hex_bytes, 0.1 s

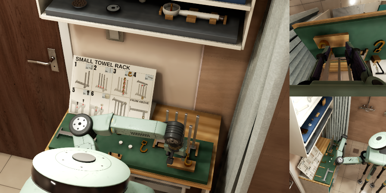R 156 1279 965, 13 95 28, -93 2 38, 44. Base. Camera 1375, 1 69 72, 100 -1 0

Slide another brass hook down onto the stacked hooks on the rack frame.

80C9697F581D7AB862A1F800800800
